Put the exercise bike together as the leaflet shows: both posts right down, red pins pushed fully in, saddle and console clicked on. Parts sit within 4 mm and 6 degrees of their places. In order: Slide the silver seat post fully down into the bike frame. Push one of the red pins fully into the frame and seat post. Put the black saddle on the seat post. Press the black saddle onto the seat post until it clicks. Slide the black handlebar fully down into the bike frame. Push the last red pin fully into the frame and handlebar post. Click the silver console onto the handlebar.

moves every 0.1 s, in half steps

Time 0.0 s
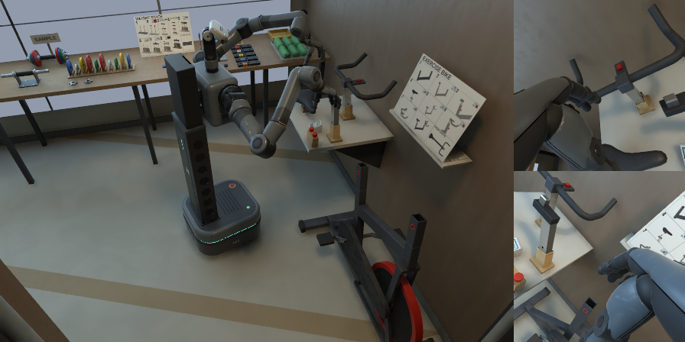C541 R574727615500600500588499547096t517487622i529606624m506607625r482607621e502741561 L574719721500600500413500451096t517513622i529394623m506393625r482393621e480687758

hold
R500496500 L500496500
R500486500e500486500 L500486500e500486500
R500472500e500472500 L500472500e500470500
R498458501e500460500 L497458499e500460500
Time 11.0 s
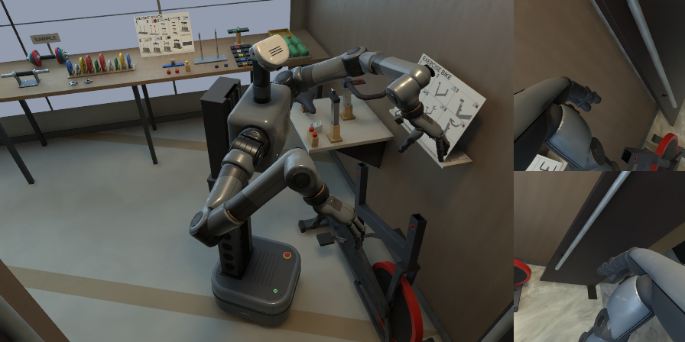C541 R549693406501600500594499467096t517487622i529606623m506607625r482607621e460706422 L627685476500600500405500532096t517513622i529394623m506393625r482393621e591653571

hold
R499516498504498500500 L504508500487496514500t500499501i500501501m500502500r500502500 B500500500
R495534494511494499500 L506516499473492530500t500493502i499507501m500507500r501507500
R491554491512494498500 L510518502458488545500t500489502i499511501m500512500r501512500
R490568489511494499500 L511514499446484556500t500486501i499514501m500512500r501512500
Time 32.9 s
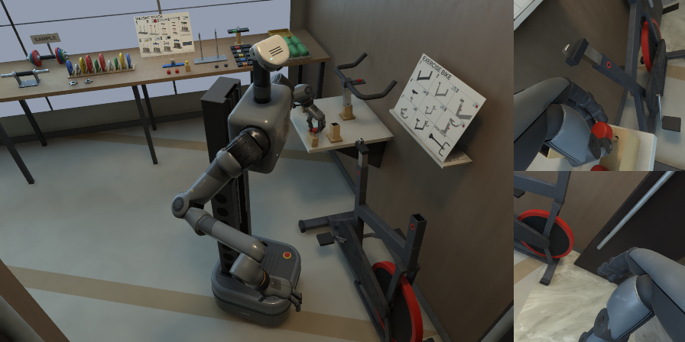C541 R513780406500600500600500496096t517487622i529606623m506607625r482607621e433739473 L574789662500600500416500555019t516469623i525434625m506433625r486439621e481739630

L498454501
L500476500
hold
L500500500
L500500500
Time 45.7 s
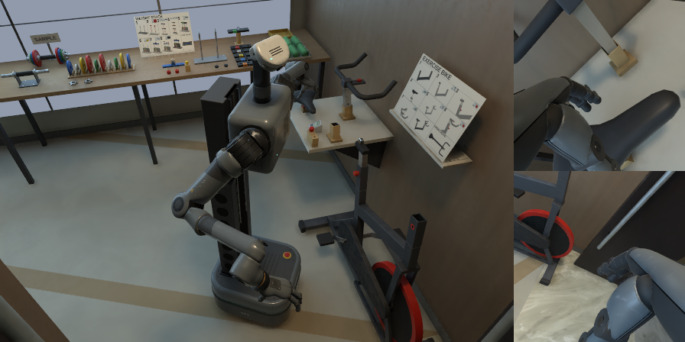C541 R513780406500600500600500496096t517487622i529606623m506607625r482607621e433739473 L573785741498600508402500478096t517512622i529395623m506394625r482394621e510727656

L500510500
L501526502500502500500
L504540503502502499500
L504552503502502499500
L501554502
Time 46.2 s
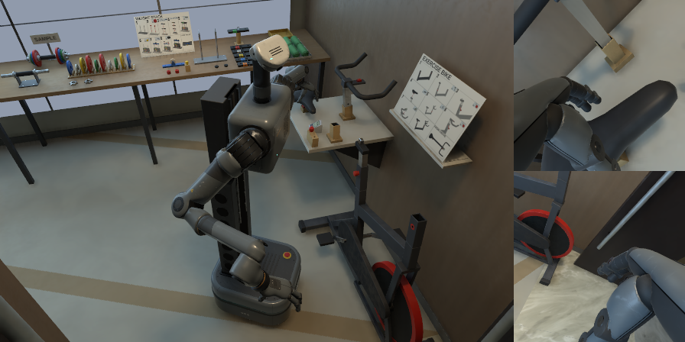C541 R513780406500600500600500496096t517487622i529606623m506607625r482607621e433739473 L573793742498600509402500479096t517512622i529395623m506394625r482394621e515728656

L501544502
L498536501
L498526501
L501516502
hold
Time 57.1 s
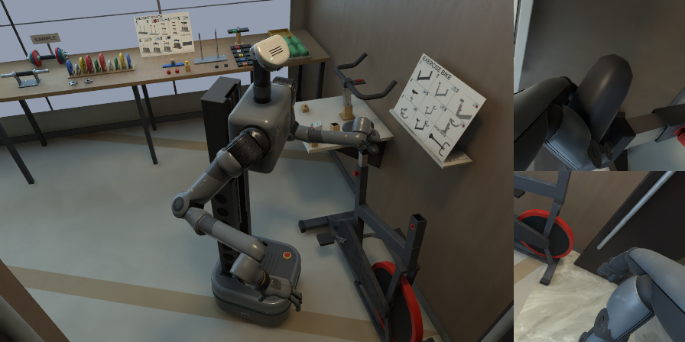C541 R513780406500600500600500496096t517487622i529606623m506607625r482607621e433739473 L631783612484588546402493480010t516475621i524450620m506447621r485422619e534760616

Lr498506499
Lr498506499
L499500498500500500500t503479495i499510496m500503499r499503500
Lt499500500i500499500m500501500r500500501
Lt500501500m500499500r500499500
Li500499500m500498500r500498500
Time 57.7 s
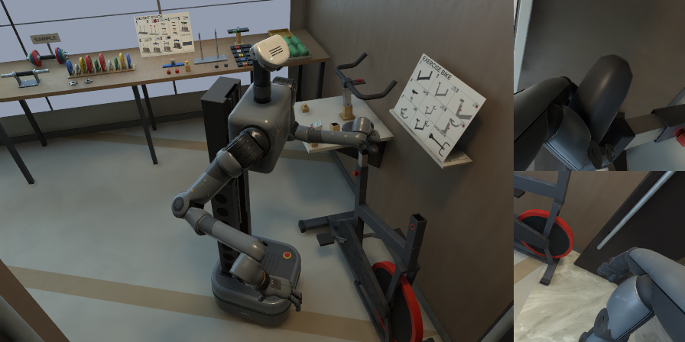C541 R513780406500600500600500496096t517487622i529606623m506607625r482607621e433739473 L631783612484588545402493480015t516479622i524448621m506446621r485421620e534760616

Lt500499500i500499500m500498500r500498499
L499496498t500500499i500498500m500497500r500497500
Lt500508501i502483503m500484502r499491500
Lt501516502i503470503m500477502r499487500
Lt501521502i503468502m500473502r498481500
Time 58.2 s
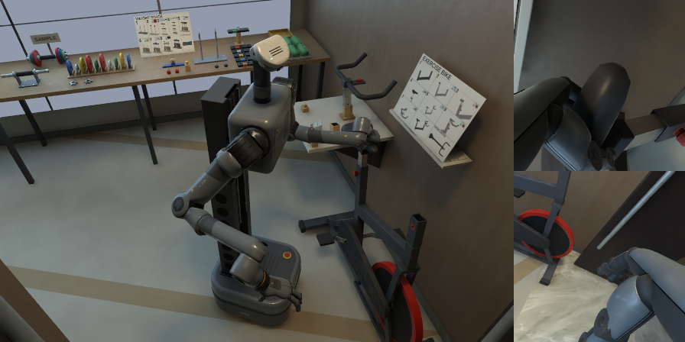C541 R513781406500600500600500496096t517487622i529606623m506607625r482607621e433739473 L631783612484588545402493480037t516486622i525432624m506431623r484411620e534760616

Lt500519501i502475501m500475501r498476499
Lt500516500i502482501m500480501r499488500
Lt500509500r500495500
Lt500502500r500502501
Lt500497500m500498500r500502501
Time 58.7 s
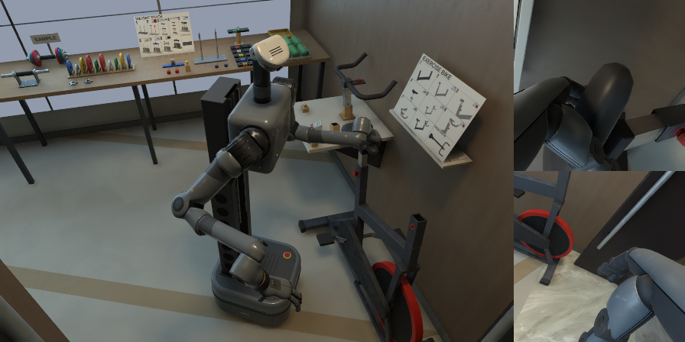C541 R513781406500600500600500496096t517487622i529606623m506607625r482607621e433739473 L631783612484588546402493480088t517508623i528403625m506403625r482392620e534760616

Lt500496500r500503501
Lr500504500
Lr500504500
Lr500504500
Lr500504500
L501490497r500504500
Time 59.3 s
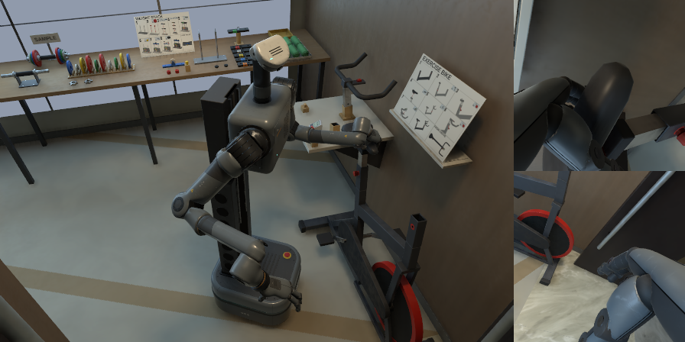C541 R513781406500600500600500496096t517487622i529606623m506607625r482607621e433739473 L631783612484588546402493480085t517504623i528403625m506403625r483399621e534760616

L503472494r500504500
L503450489497500499500
L504430486495500498500r500501500
L502438495486500496500
L498466505477498492500
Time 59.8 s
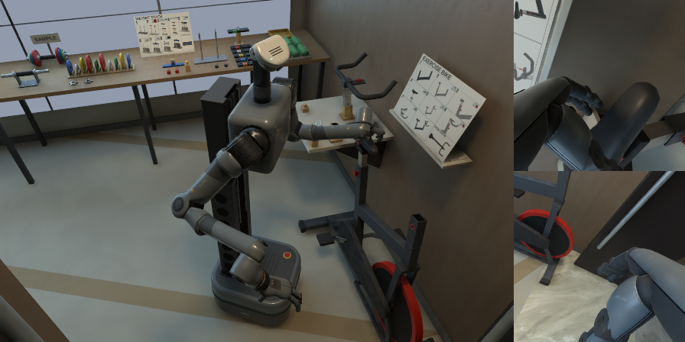C541 R513781406500600500600500496096t517487622i529606623m506607625r482607621e433739473 L632770609486590541402494480085t517504623i528403625m506403625r483402621e539760614

L495486516472498490500
L492494520469498489500
L492498520469498489500
L493498517469498489500
L495502516469498489500
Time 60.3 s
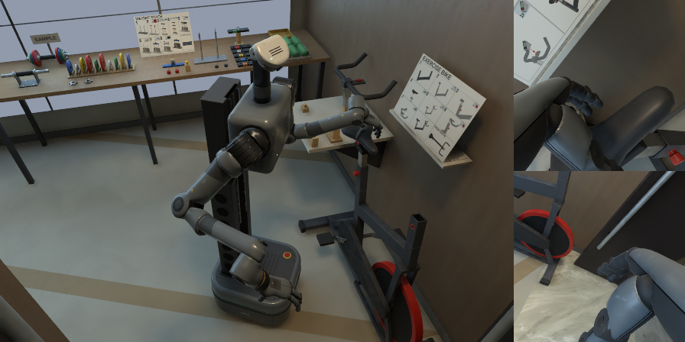C541 R513781406500600500600500496096t517487622i529606623m506607625r482607621e433739473 L631768613495599513402498480085t517504623i528403625m506403625r483402621e531761612

L494510519472498490500
L496526514477498492500e466502495
L497546508486498494500e463496515
L499552503e467494524
L496550502e477496512
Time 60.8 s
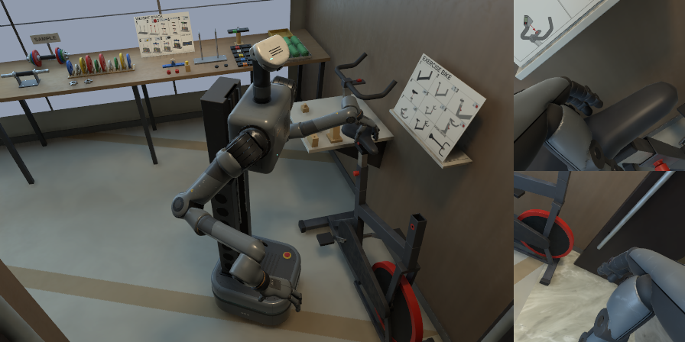C541 R513781406500600500600500496096t517487622i529606623m506607625r482607621e433739473 L630776615502600496402501479085t517504623i528403625m506403625r482398620e522761614

L496532502r501505501
L498514501r501505501
Lr501506501
hold
Lr501506501
hold
L497502499t500494500i500504499m500506500r500503501
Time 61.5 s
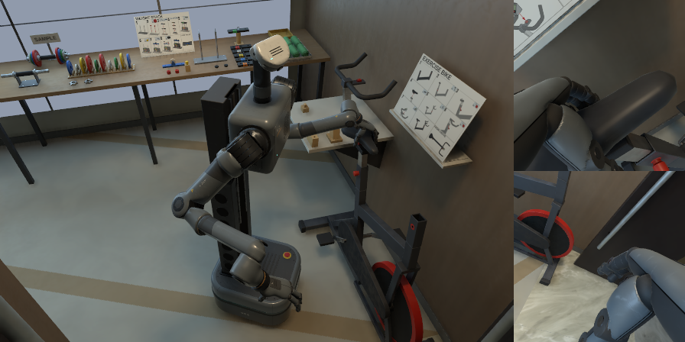C541 R513781406500600500600500496096t517487622i529606623m506607625r482607621e433739473 L630780615502600496402501479085t517504623i528403625m506403625r483401620e521761614

Lt500488500i499509499m500511500r500501501
Lt500488500i499510499m500512500
Lt500495500i500502500m500502500
Lt501476498i499513500m500507499r500504501
Lt503459491i498524498m500513498r500507501
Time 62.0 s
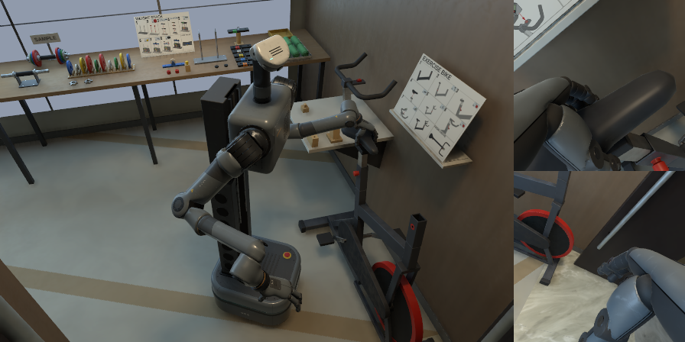C541 R513781406500600500600500496096t517487622i529606623m506607625r482607621e433739473 L630780615502600496402501479060t517490624i527413625m506413624r483399621e521761614

Lt504457488i498526497m500515498r501508501
Lt502467491m500514498r500507501
L499500503t500476494i499514498
L499504503t499484497i499510499m500509499r500505501
L499508503498498501500t498492499i500505500m500506500r500504501
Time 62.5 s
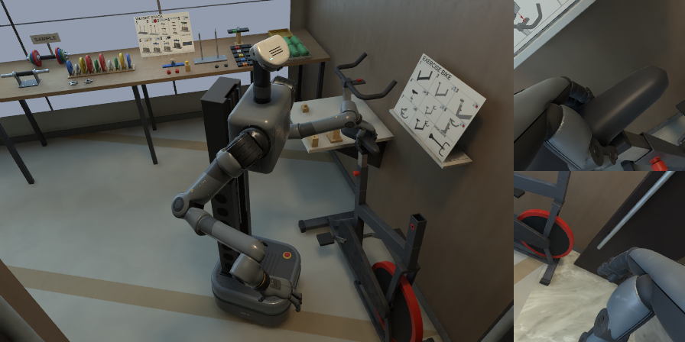C541 R513781406500600500600500496096t517487622i529606623m506607625r482607621e433739473 L630781615502600496402501479044t518481623i526422624m506419624r483400620e520761614

L496512502t498499500i500499500m500503500r500503501
L496516502t498502500i500497500m500501500
L497520504t498502500r500502501
L497518504t499502500
L496516502t500501500
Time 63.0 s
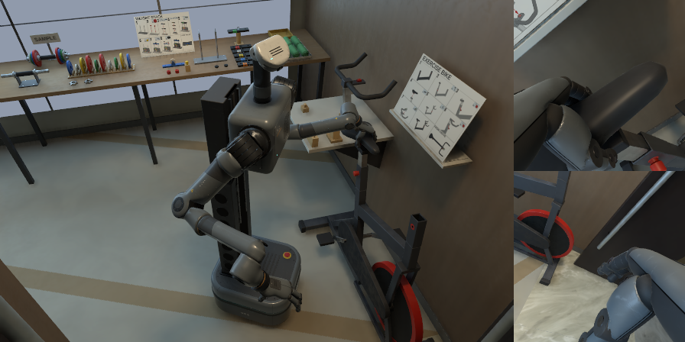C541 R513781406500600500600500496096t517487622i529606623m506607625r482607621e433739473 L630783615502600495402501479048t516484623i527420624m506420624r483399620e520761613

L495518503r500502501
L495522503m500501500
L496526502t500505500i500497500m500496500
L495528503r500503501
L495530503
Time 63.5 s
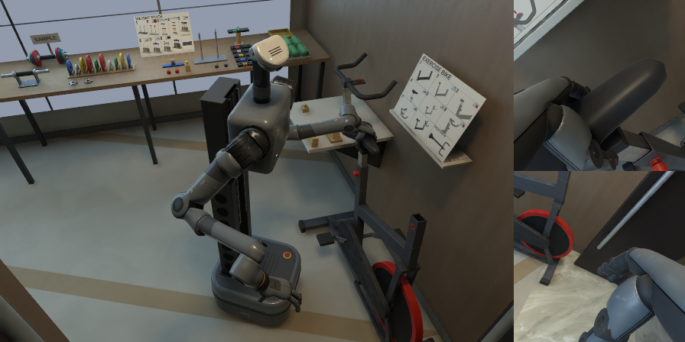C541 R513781406500600501600500496096t517487622i529606623m506607625r482607621e433739473 L630784615504600497402503479053t517487623i527418624m506418624r482395619e519761613

L495534503t500503500i500498500r502517502
L495536503r502521502
L492536502r502524502
Lr502523500
L502502504500500500500r502523500
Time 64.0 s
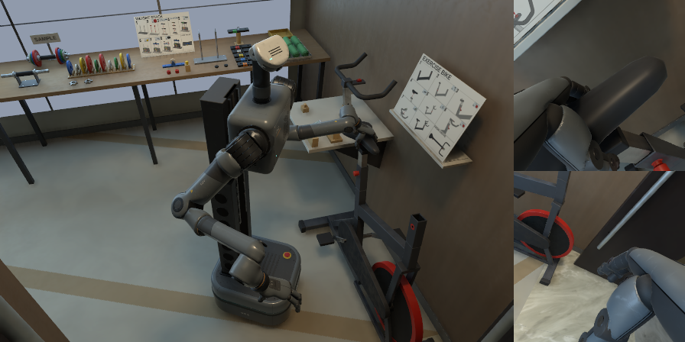C541 R513781406500600501600500496096t517487622i529606623m506607625r482607621e433739473 L631785615505600499402505480057t516490623i527416624m506416624r483407619e518761613

Lr502523500
Lr502518500
Lt500498501r501514500
Lt500496501r501512501
Lr501511501
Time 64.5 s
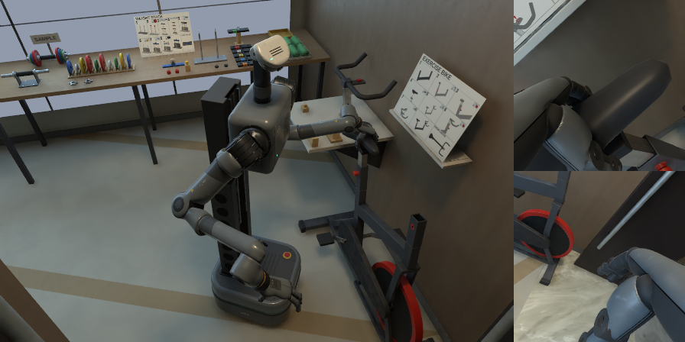C541 R513781406500600500600500496096t517487622i529606623m506607625r482607621e433739473 L632785615506600499402506481062t517495623i527416624m506416624r484419621e519761613

Lt499493501r501510501
L491510500496496505500r501510501
L488514499494494505500t499492500r501510500
L488518499494494505500t499491500r501510500
L484522499492494506500t499490500r501510500
L482524500491492509500e493500499
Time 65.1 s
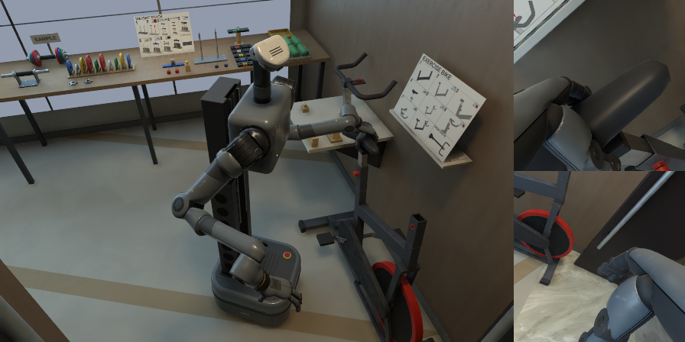C541 R513781406500600500600500496096t517487622i529606623m506607625r482607621e433739473 L632785615505600498402505481059t517492623i527416624m506416624r484416621e519761613

L482528500491492509500e491498505
L482534500491492509500t500493500e488498504
L482538500e486498503
L482542500e485500501
L483548502r501516501e483500498
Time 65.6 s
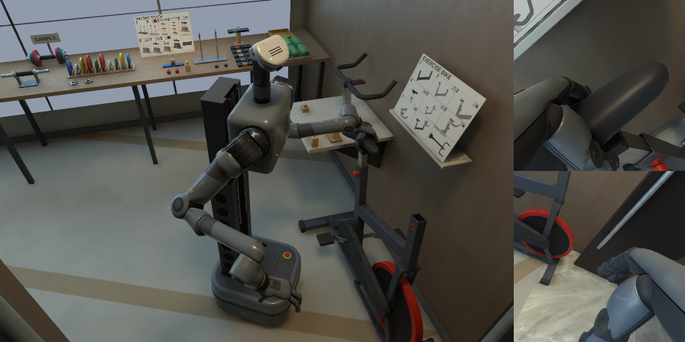C541 R513781406500600501600500496096t517487622i529606623m506607625r482607621e433738473 L631785615504600498402503480056t516489623i527416624m506416624r484413620e519760617

L483552502t500496500e483502493
L483556502r502517501
L483560502r502518501
L482564500r502519501
L480568501t500497500r502520501
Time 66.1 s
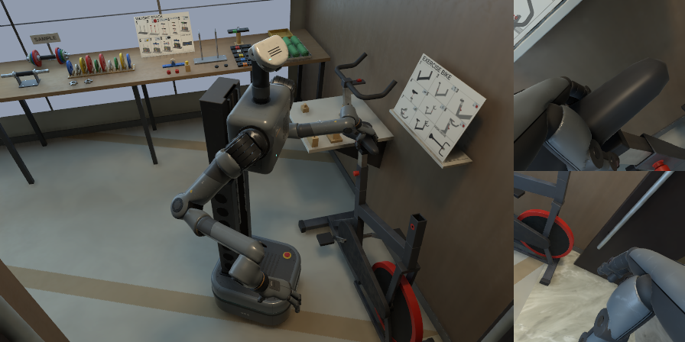C541 R512781405501600501600500496096t517487622i529606623m506607625r482607621e433738473 L632785615506600499402505480056t517489623i527416624m506416624r484412621e519760617

L503504505498500501500
L505504504498500501500r502522500
Lt499497500
Lt497492501r501512499
Lr501510500
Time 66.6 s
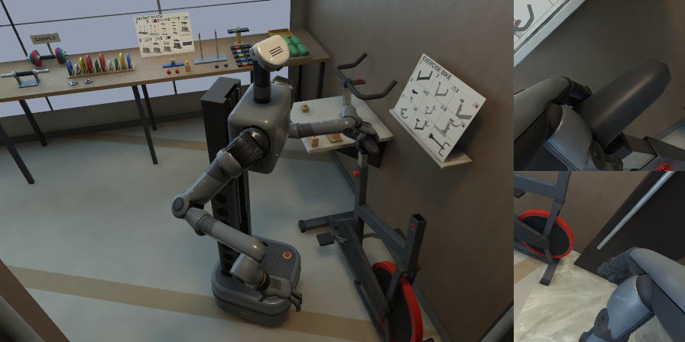C541 R513781406500600500600500496096t517487622i529606623m506607625r482607621e433739473 L633785615507600501402507482062t519494623i527416624m506416624r485422621e519760618

Lt497491501r501509500
L490508503t498497500i499506500m500505500r500505499
L483502502t498498500i499511500m500511500r500502499
L482498500t500478498i499511499m500505499
L485494501t502457491i499519497m500508498r500506500
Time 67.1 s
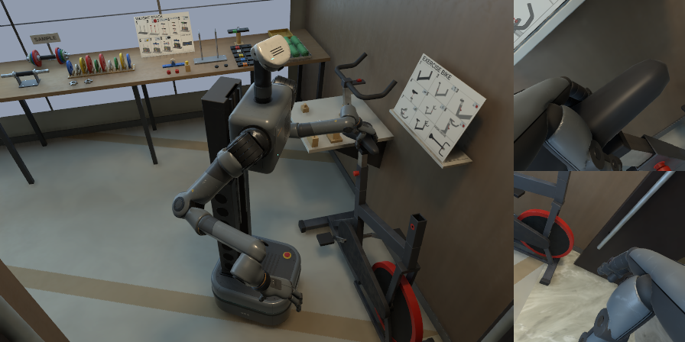C541 R513781406500600500600500496096t517487622i529606623m506607625r482607621e433739473 L632785615505600499402505482050t518492623i526425624m506424624r484417621e518760617

L488490502t505444481i498525493m500510497r501508500
L490488503i498520494r501509500
L495488503501494497500t503455481i498521493m500513497r501511500
L495490503t501463486i499517495m500507499r501508501
Lt500468490i499513497m500504500
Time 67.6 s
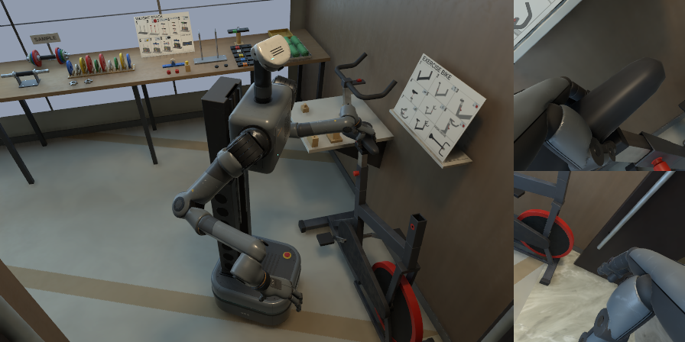C541 R513780406500600500600500496096t517487622i529606623m506607625r482607621e433739473 L631785615504600499402504482026t520477621i525435622m506433622r484411619e518760618

R496502500 Lt500474493i499510499m500501501r501507502
L496490505t499480496i500506500m500500501r501506502
Lt498484498i500504500m500499501r501505501
Lt498488499i500503500m500498501r501504501
L493492504t498493500i500500501m500497501
L488492502t498494499i500499500r501503501
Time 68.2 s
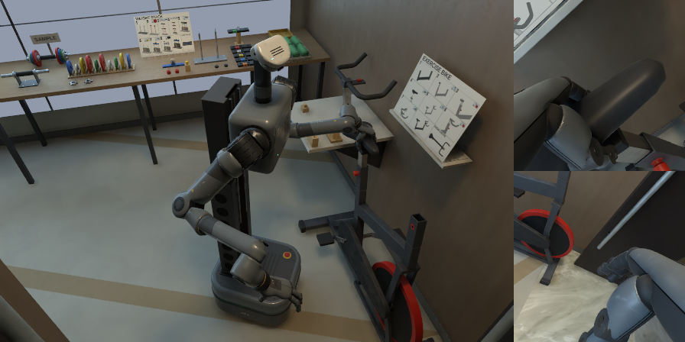C541 R513781406500600500600500496096t517487622i529606623m506607625r482607621e433739473 L631784615505600499402504482035t518481623i526430624m506428624r483408620e518760617

L486492503i500501500
L486494503t499490499i500505499m500502499
Lt499485498i499509499m500504499r501508501
Lt500482497i499511498m500505499r501509501
Lt500482496i499509498r500506501
Lt500483496
Lt500485497i499507499m500503499
L496496500500500500500
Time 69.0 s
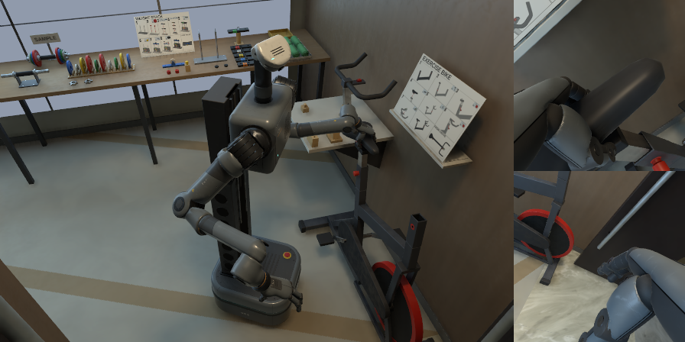C541 R513781406500600500600500496096t517487622i529606623m506607625r482607621e433739473 L630784614504600499402504482031t519477622i526430623m506429624r483406620e517760617

hold
L494496501
hold
L498498501500500500500
hold
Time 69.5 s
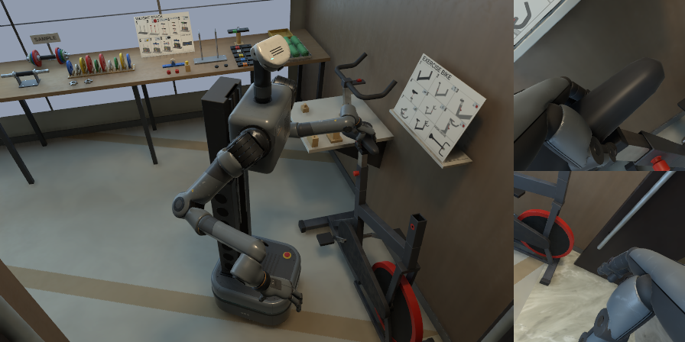C541 R513781406500600500600500497096t517487622i529606623m506607625r482607621e433739473 L630784615503600499402503483032t520478622i526430624m506429623r483407620e518760618

hold
Lt498486497m500501500
L500500500500500500500
hold
hold
hold
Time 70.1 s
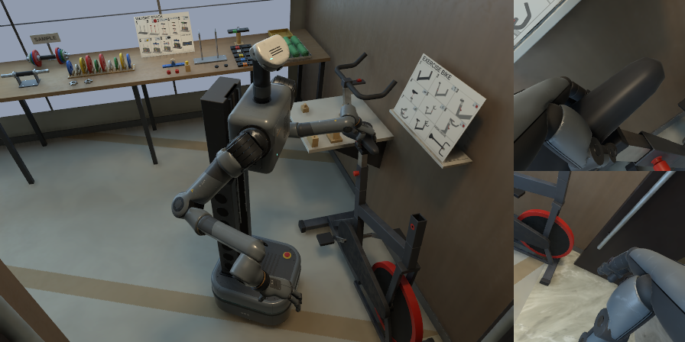C541 R513781406500600500600500496096t517487622i529606623m506607625r482607621e433739473 L631785615504600500402503483032t519479622i526431624m506429623r483408620e518760618

Lt498488498i500505499r500504501
Lt499495500i500502500r500501500
Lt500501500i500499500m500499500r500499500
Lt500501500i500498500r500499500
Lt500501500i500498500m500497500r500498500
Lt500501500i500498500m500497500r500498500
Lt500504500i501494500m500493500r500496500
Lt498513501i501484501m500487501r499491501
Lt498521500i502479500m500483501r499490501
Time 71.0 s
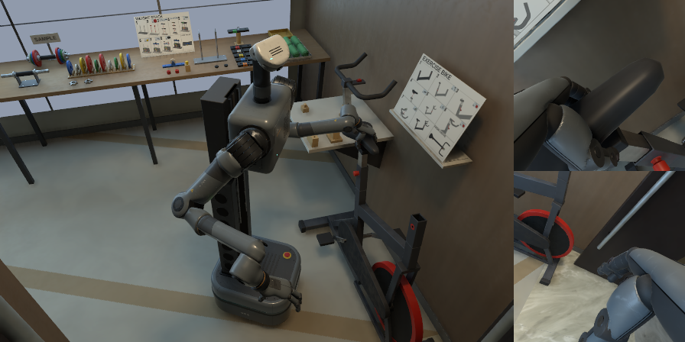C541 R513781406500600500600500496096t517487622i529606623m506607625r482607621e433739473 L631784614503600500402503483048t519486623i526422624m506421624r483401620e519760618

L498500501t498521500i502480500m500481501r499492501
Lt499519498i502484500m500481500r499493500
Lt499510499i501492501r499494500
Li501495500r500497500
hold
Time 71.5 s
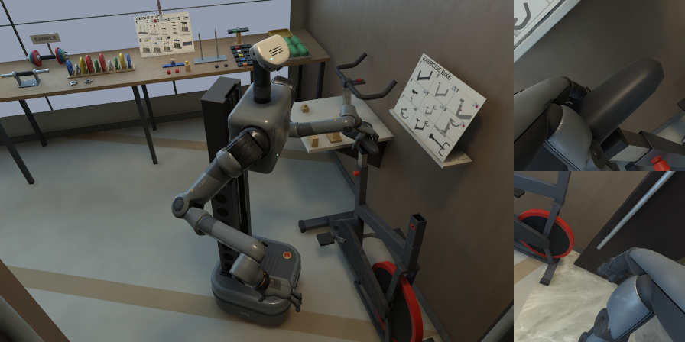C541 R513781406500600500600500496096t517487622i529606623m506607625r482607621e433739473 L631784614503600500401503483096t517511622i529398625m506397624r481387620e519760618

hold
R502500499 Lr500503501
Li500499500r500504501
Lr500505501
Lr500505501
Lr500504501
Lr500503501
Lr500503501
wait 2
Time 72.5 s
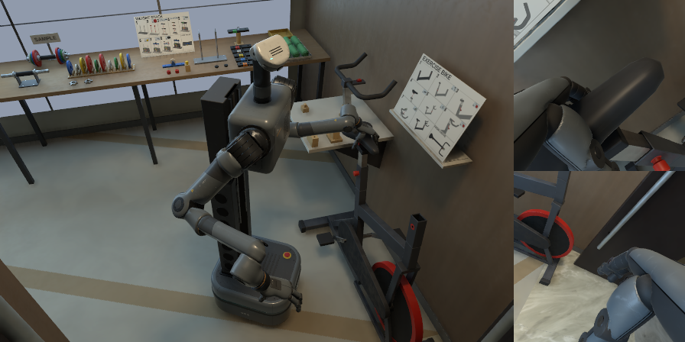C541 R513781406500600500600500496096t517487622i529606623m506607625r482607621e433739473 L631784615503600500401503483096t517511622i529398625m506396624r482392621e519760618

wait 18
Lr500501501
hold
hold
hold
hold
hold
Lr500503500
hold
hold
hold
L498500501
L494494501499496498500
L488486504500494496500r500500501
R498500501 L490472503500494496500
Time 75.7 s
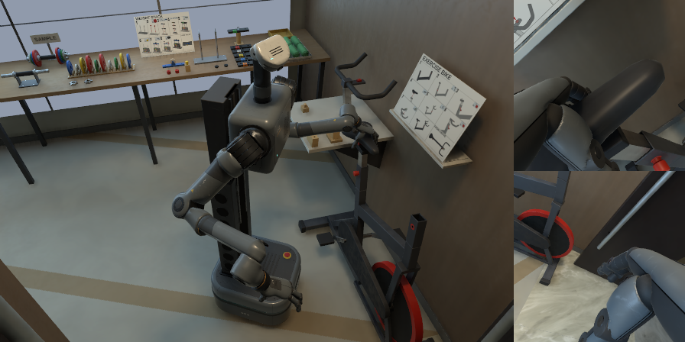C541 R513781406500600500600500496096t517487622i529606623m506607625r482607621e433739473 L630783615504600500402504481096t517511622i529398625m506396624r482393621e517760618

L494456501
L495434503
L497418506
L502412530499500498500
L505414561499502494500
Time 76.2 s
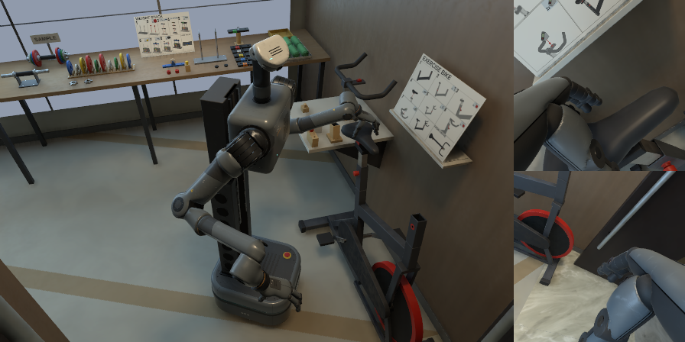C541 R513781406500600500600500496096t517487622i529606623m506607625r482607621e433739473 L629765618506600499402506480096t517511622i529398625m506396624r482394622e523759621

L506428589500502491500r500499499
R498498501 L505446608500500491500
L502458619500500491500
L500462620500500491500
L498466621500498491500
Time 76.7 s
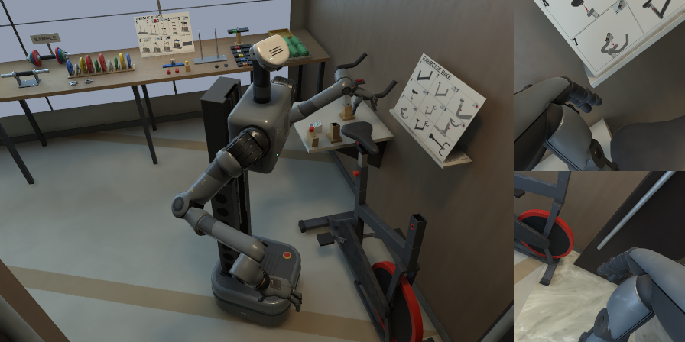C541 R513781406500600500600500496096t517487622i529606623m506607625r482607621e433739473 L630749647514599498403513481096t517511622i529398625m506396624r482393621e526754630

L495468624500498491500
L493472624502500490500
L490472623502500490500
L487474622503498492500r500501500
L486476623503498492500r500503500
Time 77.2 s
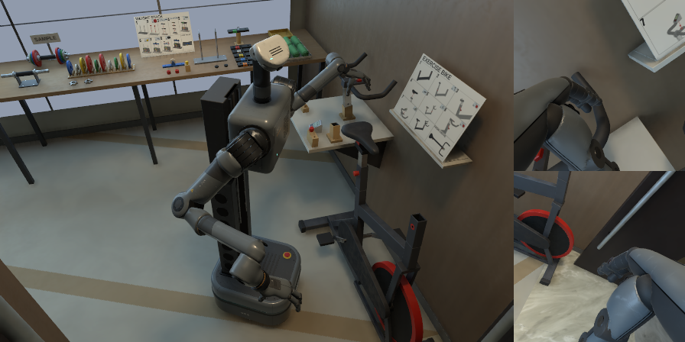C541 R513781406500600500600500496096t517487622i529606623m506607625r482607621e433739473 L629741681522597499404522481096t517511622i529398625m506396624r482393621e529746641

L483478622503498492500
L481480623503498492500
L478484618503498492500
L477488611503498492500
L481498596503498494500
